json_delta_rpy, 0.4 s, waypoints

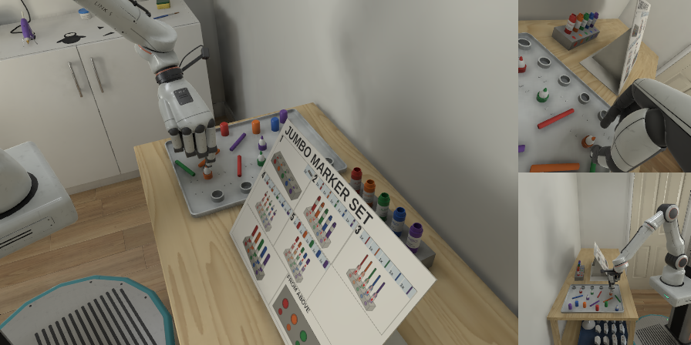R 507 -120 78, -1 0 -100, -13 -99 0, 20, tips 21 37 177, 22 96 179, 9 61 105, -14 58 94, -30 55 85. Base. Camera 130 -900 715, 44 63 -64, 79 -61 -6

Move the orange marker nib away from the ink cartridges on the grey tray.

{"arm": {"position": {"x": 1.2, "y": -1.3, "z": -39.7}, "rotation": {"roll": 0.0, "pitch": 0.0, "yaw": 0.1}, "grip": 0.14, "thumb": {"thumb_x": 0.2, "thumb_y": -0.3, "thumb_z": 0.0}, "index": {"index_x": -0.5, "index_y": -0.6, "index_z": -0.1}, "middle": {"middle_x": -0.1, "middle_y": 0.0, "middle_z": -0.5}, "little": {"little_x": 0.5, "little_y": 0.1, "little_z": -0.4}}}
